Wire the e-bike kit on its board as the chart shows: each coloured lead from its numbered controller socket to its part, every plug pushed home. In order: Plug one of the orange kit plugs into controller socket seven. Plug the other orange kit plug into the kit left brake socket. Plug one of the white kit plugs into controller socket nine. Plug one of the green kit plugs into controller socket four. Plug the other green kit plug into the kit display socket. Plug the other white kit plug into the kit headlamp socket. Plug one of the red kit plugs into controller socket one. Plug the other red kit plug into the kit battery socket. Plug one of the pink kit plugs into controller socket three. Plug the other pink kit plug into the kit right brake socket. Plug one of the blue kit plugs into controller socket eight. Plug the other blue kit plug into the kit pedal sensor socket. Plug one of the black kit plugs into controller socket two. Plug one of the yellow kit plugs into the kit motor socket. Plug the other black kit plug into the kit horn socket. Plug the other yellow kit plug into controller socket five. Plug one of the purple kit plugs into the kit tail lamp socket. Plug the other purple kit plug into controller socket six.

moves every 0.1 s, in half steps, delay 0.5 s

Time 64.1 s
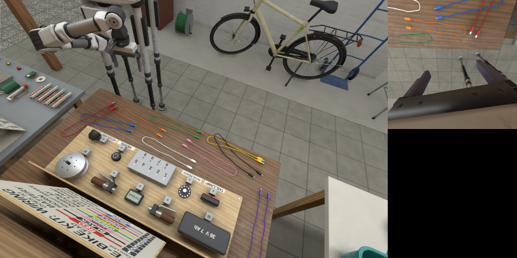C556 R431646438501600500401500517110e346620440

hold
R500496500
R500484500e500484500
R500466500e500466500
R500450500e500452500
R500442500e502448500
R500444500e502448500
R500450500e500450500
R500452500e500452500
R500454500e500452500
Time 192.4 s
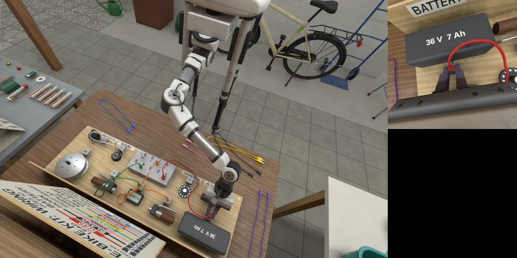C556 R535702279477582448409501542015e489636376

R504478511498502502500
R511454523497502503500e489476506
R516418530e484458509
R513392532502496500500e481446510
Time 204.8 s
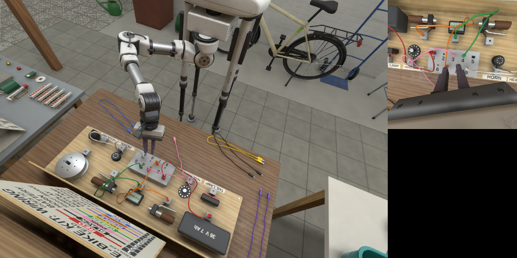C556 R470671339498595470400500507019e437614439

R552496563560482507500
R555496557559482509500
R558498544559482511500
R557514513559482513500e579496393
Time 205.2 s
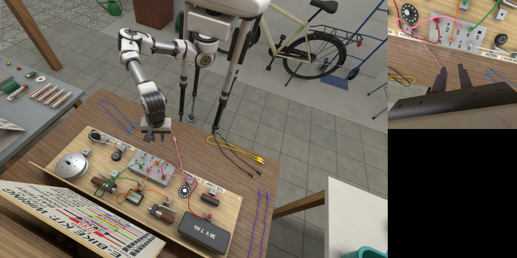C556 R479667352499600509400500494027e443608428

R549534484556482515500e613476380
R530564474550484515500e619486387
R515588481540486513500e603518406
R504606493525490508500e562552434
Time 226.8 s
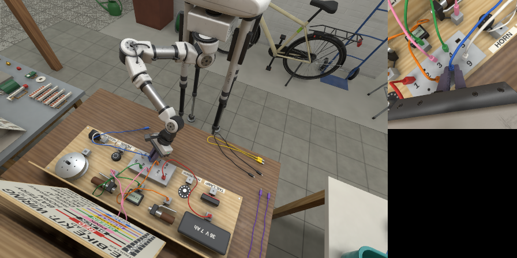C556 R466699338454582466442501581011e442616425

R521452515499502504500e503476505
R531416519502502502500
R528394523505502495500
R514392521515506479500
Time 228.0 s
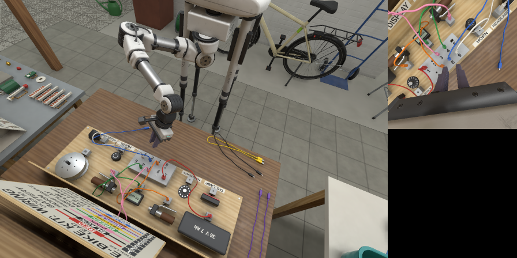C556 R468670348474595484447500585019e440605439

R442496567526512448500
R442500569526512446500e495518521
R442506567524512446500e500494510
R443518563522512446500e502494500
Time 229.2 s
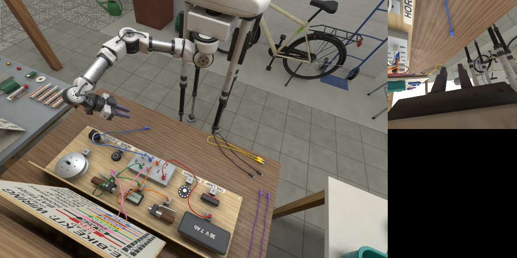C556 R436675385574563524469500595027e434625450

R502514500
hold
hold
hold
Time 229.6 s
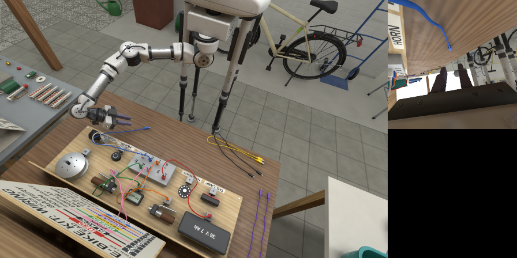C556 R435694387579557524471500596027e434637448

R517504506
R538508513
R561518520e495490542
R573526522e496498546
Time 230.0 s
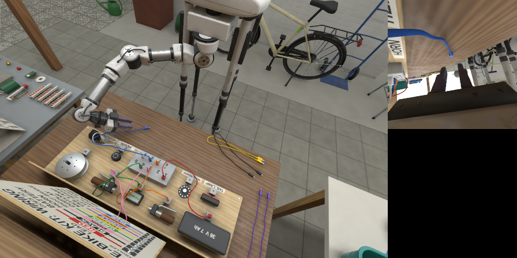C556 R435697387578557524471500596027e434638448

R566542519e498510534
R548554515500500498500
R525548508
R509536504
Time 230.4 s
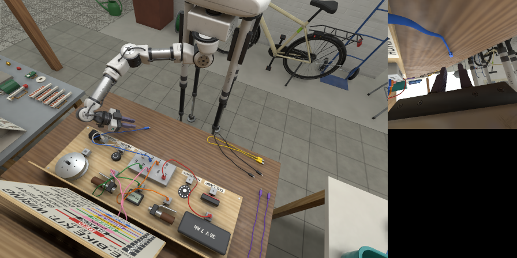C556 R441699389578558524471500596027e433637453

R500522500
R500516500
hold
R500504500
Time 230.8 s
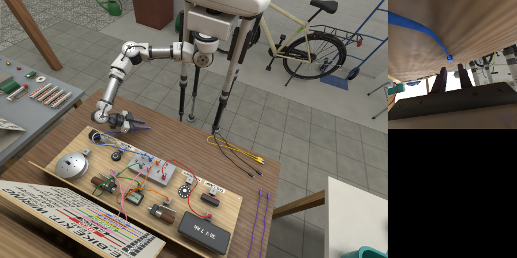C556 R452708392579557524470500596027e433640458

R500502500500500500473
hold
hold
hold
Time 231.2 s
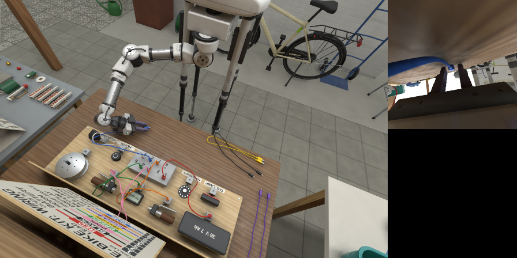C556 R452711392579557524471500596027e433642458

hold
hold
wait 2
R498474500
R494442499500500502500
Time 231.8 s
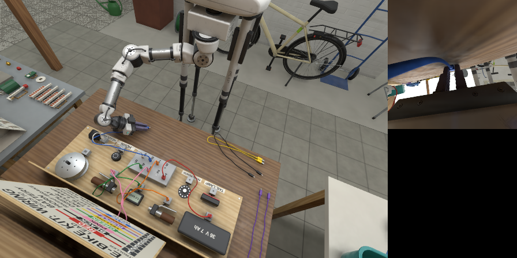C556 R452711392579557524471500596011e433643457

R482406496495494511500
R471388493493486521500e501406506
R463386492486478534500
R461396491482474543500
R459402493477470548500
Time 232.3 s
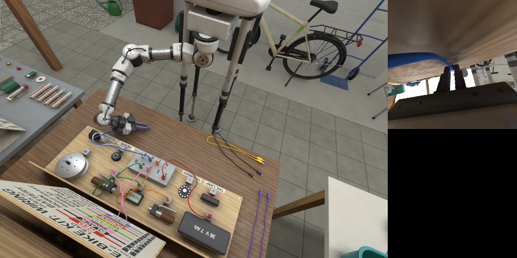C556 R451706392578557524471500596011e433640459

R457406492475470548500
R457408492471470547500e526410532
R457408492470470544500e528420541
R457400492468470542500e521452552
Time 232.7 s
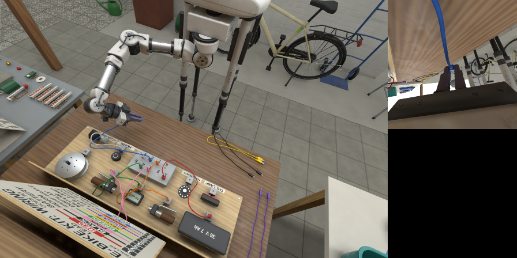C556 R445685391561575527458500591011e434620460

R457392490467472540500e516474555
R457380490465472537500e511492554
R457370489466474535500e515486551
R462364487464474531500e513490542
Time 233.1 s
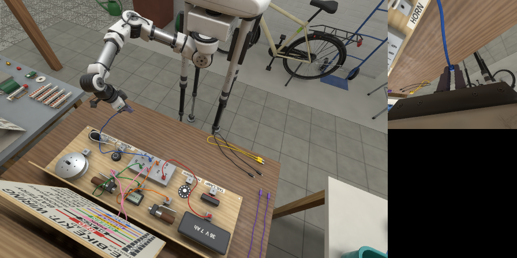C556 R436666390527594520440500580011e439602467

R465362484463474529500e507502532
R472362477461474528500e505504526
R478362470459474528500
R489358459457474527500
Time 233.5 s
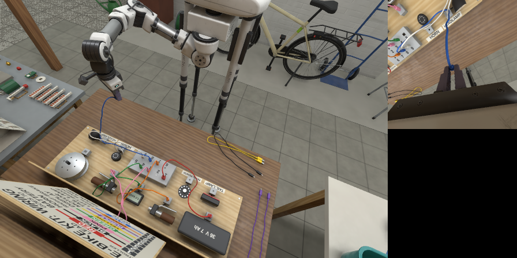C556 R427642388499600498426500567011e442599477

R499358451456472525500e490514488
R511364439452472522500e483524474
R522374429451472520500
R541392417453474518500
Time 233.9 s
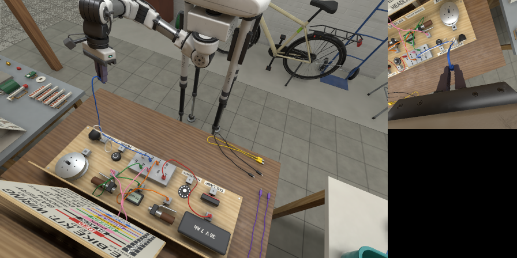C556 R421614384482594470415501553011e443598482

R563418410460478514500
R581476413474488508500
R591534424487498503500
R593576441500506500500
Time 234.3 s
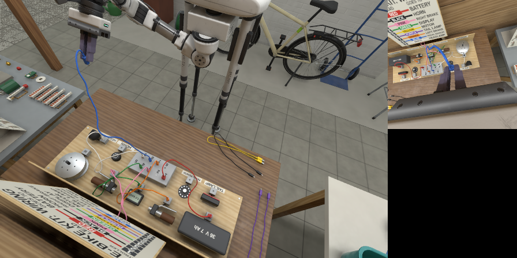C556 R423587373477576439406500535011e442600478

R590594452507512497500
R587602460509514496500
R585606459510514494500e499492457
R582606461511512494500e490514432
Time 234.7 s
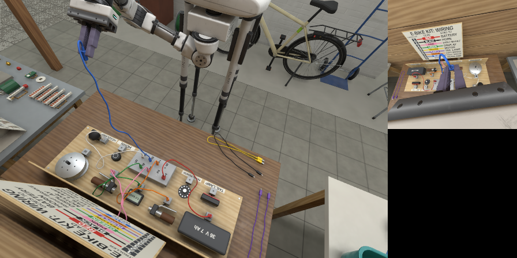C556 R437580356478561424404499527011e440600472

R584604461511512496500e493514421
R584604461511514496500e499512414
R584602461509514496500e503520402
R583604459510514494500e508522397
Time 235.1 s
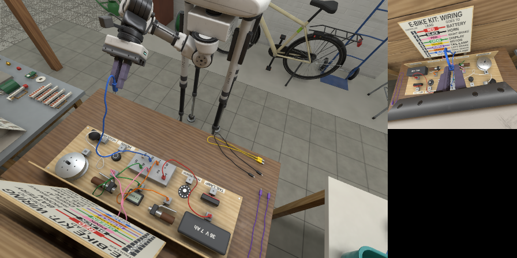C556 R455599347473565429407500536011e440598466

R583604459510514494500e519512398
R582602461509514496500e529504396
R584602461509512496500
R582604461510512494500
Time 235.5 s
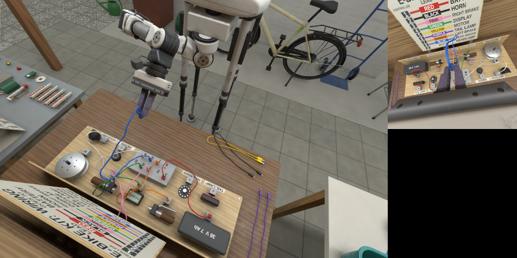C556 R472620339469571437410500544011e440601448

R582606461508514493500
R578608462508514493500
R573612465508512493500e547550408
R567614468505508495500e544558420
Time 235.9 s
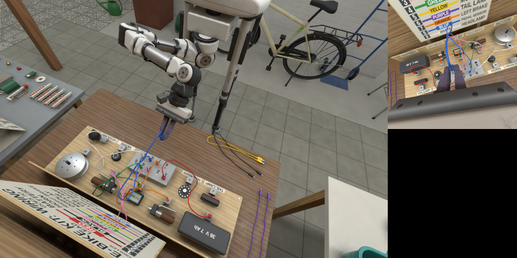C556 R488641331465576445415499553011e444603427

R560618470503506497500e542566429
R546616479
R529612488
R513592495
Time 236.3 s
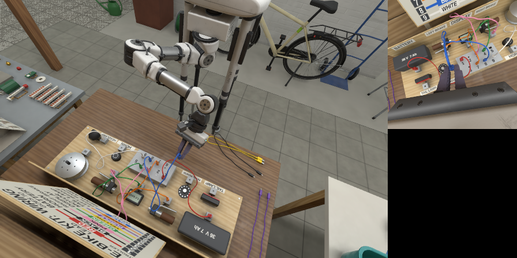C556 R504663323464581453421500561011e454610407

R504568499
R500536500
hold
hold
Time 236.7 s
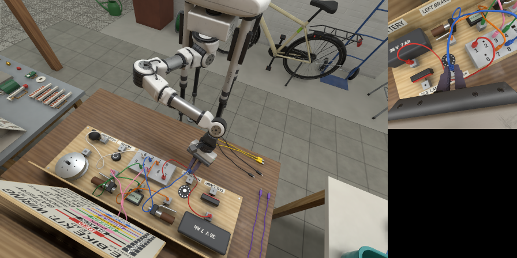C556 R514687318463582456422500563011e461623395

hold
R498508500500500498500
R498514498501502496500
R498516498
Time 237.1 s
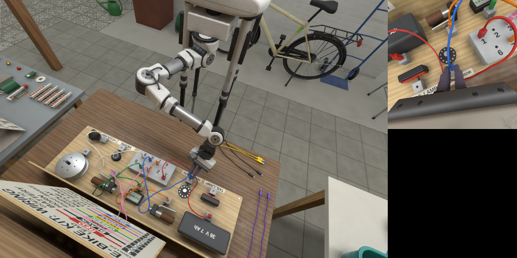C556 R514696318464582455422500563011e462627394

R500514500
R500512500
R500512500
R500514500
R500516500
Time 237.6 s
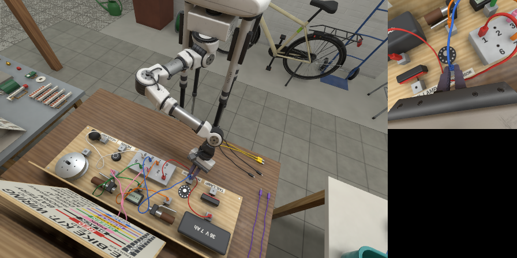C556 R514698318465583456423501564011e462629394

R500514500
hold
hold
R500514500
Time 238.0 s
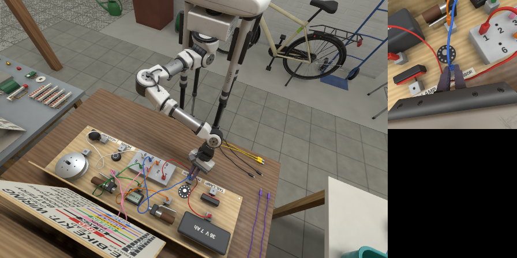C556 R514700318464582456423501564011e462630394

R500518500
R500524500
R500530500
hold
hold
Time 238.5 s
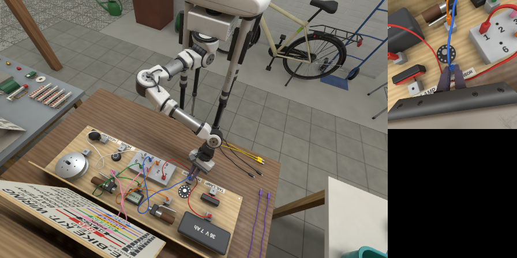C556 R514700318464582455423501564011e462630394

hold
R500512500
R502504502502500498510
R502502502502500498508
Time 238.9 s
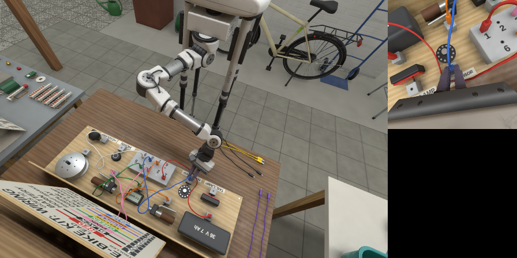C556 R514702318464581455423501564011e462631393

hold
hold
hold
hold
R502496502
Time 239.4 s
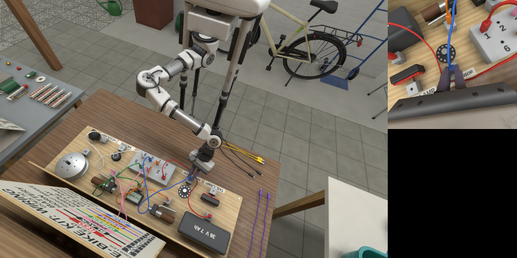C556 R514702318464582455423501564011e462630393

R508476510500500502500e502494498
R516450520499500504500
R523414526
R523386526
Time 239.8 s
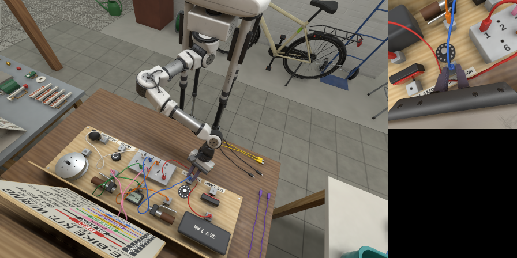C556 R514702318464582455423501564019e462630393

R515366516502504498500e502436511
R507366508508510493500e506442510
R499376504516522483500e509456504
R499392506524534475508e515462497
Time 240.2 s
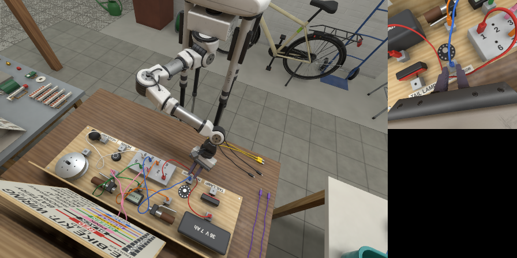C556 R517693322463581455423500564019e462626394

R515428518529542470500e524458493
R537462527528544465500e528472486
R566484527525544462500e530498476
R585494521521542460500
